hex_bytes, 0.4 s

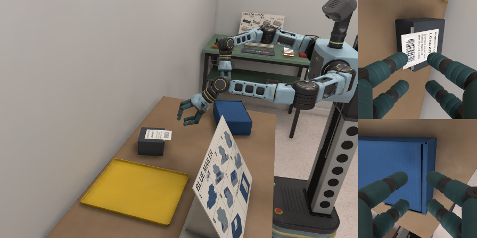R 270 633 1514, 2 94 -34, -3 34 94, 19, tips 19 -18 131, 19 17 131, -19 18 131, -19 -18 131. L 42 621 1112, -67 74 2, -74 -67 3, 20, tips 19 18 131, 19 -18 131, -19 -18 131, -19 18 131. Base. Camera 795, 2 49 87, 100 -4 0

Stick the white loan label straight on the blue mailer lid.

800800800800800800D3280080080080080080080080080080080080077C694A9A59180C7F7D11800800800800800800800800800800800800800800800
